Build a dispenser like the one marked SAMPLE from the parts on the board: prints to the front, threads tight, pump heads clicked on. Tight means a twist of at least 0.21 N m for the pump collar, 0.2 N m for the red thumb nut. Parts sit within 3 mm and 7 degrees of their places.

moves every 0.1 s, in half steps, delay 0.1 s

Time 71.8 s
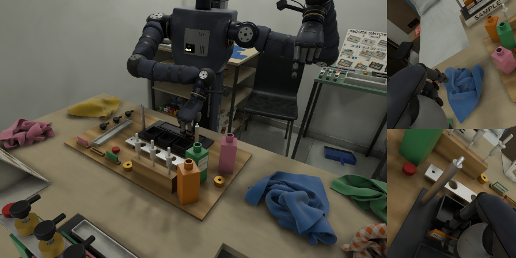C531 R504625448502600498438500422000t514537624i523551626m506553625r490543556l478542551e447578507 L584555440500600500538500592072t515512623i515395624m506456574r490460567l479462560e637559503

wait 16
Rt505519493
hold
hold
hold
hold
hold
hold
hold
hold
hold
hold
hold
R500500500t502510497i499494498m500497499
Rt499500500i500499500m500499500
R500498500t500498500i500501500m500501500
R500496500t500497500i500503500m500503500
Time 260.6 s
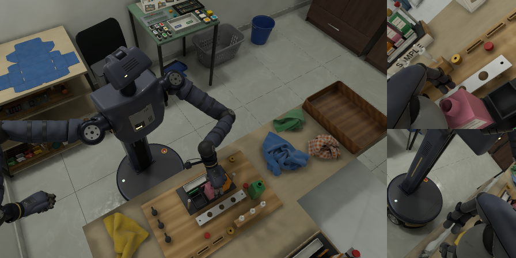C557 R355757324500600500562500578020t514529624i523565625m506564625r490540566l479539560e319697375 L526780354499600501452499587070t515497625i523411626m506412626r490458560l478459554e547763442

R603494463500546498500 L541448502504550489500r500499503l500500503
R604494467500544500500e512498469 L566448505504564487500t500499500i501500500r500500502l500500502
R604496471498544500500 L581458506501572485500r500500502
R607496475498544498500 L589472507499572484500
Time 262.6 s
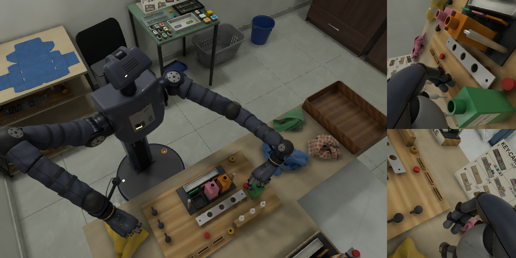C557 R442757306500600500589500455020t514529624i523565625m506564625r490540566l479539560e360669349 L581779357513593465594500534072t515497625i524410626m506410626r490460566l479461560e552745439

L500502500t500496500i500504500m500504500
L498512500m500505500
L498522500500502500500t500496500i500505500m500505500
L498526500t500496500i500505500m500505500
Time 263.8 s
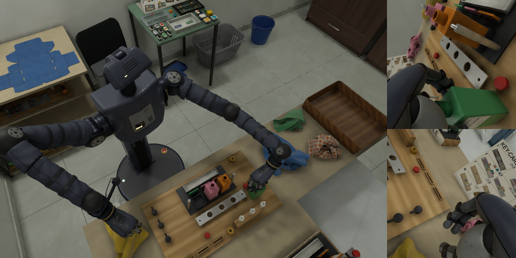C557 R442757306500600500589500455020t514529624i523565625m506564625r490540566l479539560e360669349 L581786357513593465594500534047t515487625i524424626m506425626r490460566l479461560e551748439

Lt502470493i498512497m499513495r500500497l501500497
Lt504458487i498518495m499519493l501500497
Lt504460488r500500497l501500497
Lt503460488i498521495m500521493r500500497l501500497
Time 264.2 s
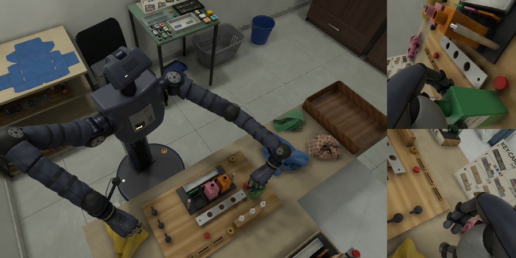C557 R442757306500600500589500455020t514529624i523565625m506564625r490540566l479539560e360669349 L581786357513593465594500534044t515485624i524426625m506426625r490460563l479461557e551748439

Lt503460487r500500497
Lr500500497l500500498
hold
L498498500r500499497l500499498
L498488500
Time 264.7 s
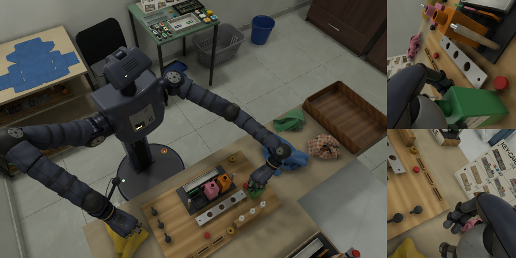C557 R442757306500600500589500455020t514529624i523565625m506564625r490540566l479539560e360669349 L581786357513593465594500534044t515485624i524426625m507426625r490460559l479461554e551748439

L498476500500498500500
L492458500500486500500r499499499l500499499
L481446498500474502500
L464430495500462502500
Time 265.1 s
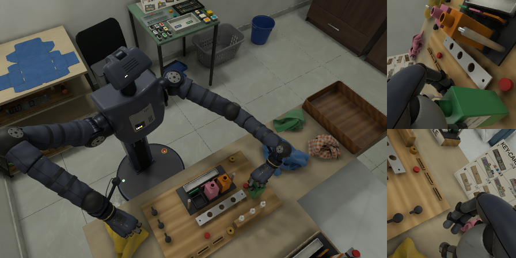C557 R442757306500600500589500455020t514529624i523565625m506564625r490540566l479539560e360669349 L580783357513593465594500535044t515485624i524426626m507426625r491459557l479460552e552748441

L449418492500452502500r500498499l500499499
L435416490501448504500
L429420490501448506500
L424426487499448504500
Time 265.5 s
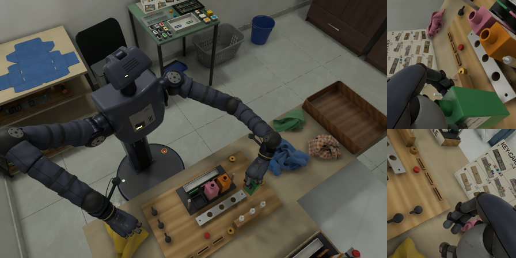C557 R442757306500600500589500455020t514529624i523565625m506564625r490540566l479539560e360669349 L571765355523593472576501565044t515485624i524426625m507426625r490457556l478458551e555748450

L420432485499448504500e507474503
L416436486499448504500
L414440487499448504500
L409450485499448504500
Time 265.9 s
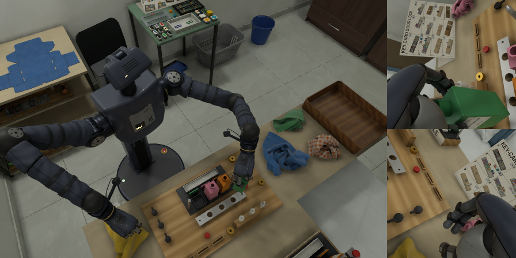C557 R442757306500600500589500455020t514529624i523565625m506564625r490540566l479539560e360669349 L556752353529594481550502586044t515485624i524426625m507426625r490457556l478458551e556743450

L405458482497448505500
L401470483497448505500
L399484483499448504500
L403508483498446502500
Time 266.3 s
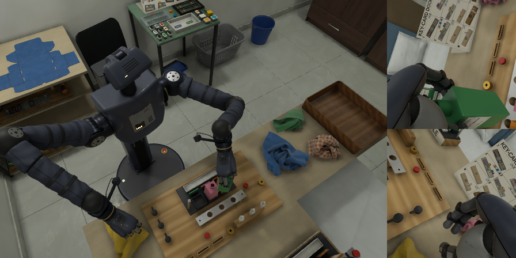C557 R442757306500600500589500455020t514529624i523565625m506564625r490540566l479539560e360669349 L534742350532594492510505599044t515485624i524426625m507426625r490457556l478458551e553737439

L409534483498446502500
L428562488496448503500e461492438
L447584492496450503500e474482460
L471596496498456502500e485480476
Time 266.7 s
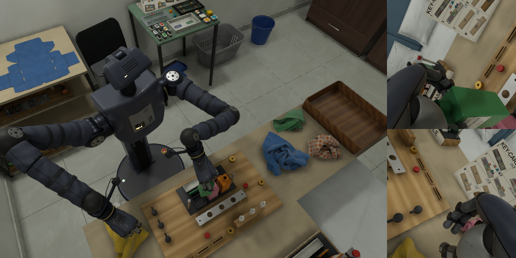C557 R442757306500600500589500455020t514529624i523565625m506564625r490540566l479539560e360669349 L515748347531595503471506595044t515485624i524426625m507426625r490457556l478458551e545735423

L487598496498466502500e486506482
L498588498498482500500e490530492
L498572500
L500552502
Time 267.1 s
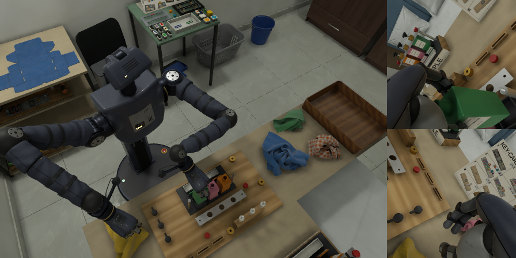C557 R442757306500600500589500455020t514529624i523565625m506564625r490540566l479539560e360669349 L511768346529595509448508585044t515485624i524426625m507426625r490457556l478458551e542736419

L500532502
L498514500
hold
hold
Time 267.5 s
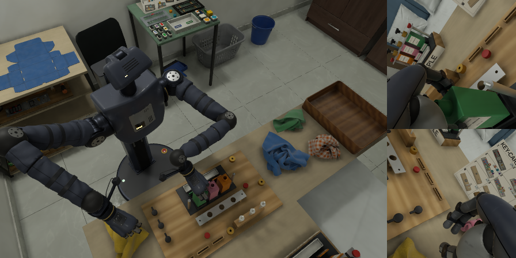C557 R442757306500600500589500455020t514529624i523565625m506564625r490540566l479539560e360669349 L511776347529595509448508585044t515485624i524426625m507426625r490457556l478458551e542740420

hold
L498506502498500500500
L499512504494500499500
L500510510t504459487m498521493
